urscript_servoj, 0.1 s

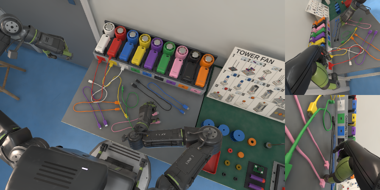R joints 76 30 -113 137 3 -107 59, 398 -118 17, 51 -51 -69, 79 59 14, 49, tips 13 4 124, 15 91 125, 6 44 74, -10 40 66, -21 39 60. L joints 119 73 -102 92 129 -82 -53, 431 337 221, 0 -1 -100, -28 96 -1, 26, tips 16 -19 106, 16 -75 107, 6 -44 74, -10 -40 66, -21 -39 59. Torso joints 332. Base. Camera 167 -133 951, 30 10 -95, 35 -94 1
servoj([1.3303, 0.5194, -1.9790, 2.3872, 0.0548, -1.8681, 1.0377]) # right
rq_move(126) # right
set_thumb([0.013, 0.004, 0.124]) # right
set_index([0.015, 0.091, 0.125]) # right
set_middle([0.006, 0.044, 0.074]) # right
set_ring([-0.010, 0.040, 0.066]) # right
set_little([-0.021, 0.039, 0.060]) # right
servoj([2.0694, 1.2671, -1.7869, 1.6004, 2.2503, -1.4299, -0.9232]) # left
rq_move(187) # left
set_thumb([0.016, -0.019, 0.106]) # left
set_index([0.016, -0.075, 0.107]) # left
set_middle([0.006, -0.044, 0.074]) # left
set_ring([-0.010, -0.040, 0.066]) # left
set_little([-0.021, -0.039, 0.059]) # left
set_torso([0.332])
set_base([0.000, 0.000, 0.0000])

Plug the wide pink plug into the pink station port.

servoj([1.3310, 0.5420, -1.9975, 2.4342, 0.0401, -1.8948, 1.0466]) # right
rq_move(139) # right
set_thumb([0.015, 0.008, 0.120]) # right
set_index([0.015, 0.083, 0.115]) # right
servoj([2.0703, 1.2656, -1.7866, 1.5983, 2.2508, -1.4315, -0.9228]) # left
set_ring([-0.010, -0.040, 0.065]) # left
set_little([-0.022, -0.039, 0.059]) # left
set_base([0.000, 0.000, -0.0002])
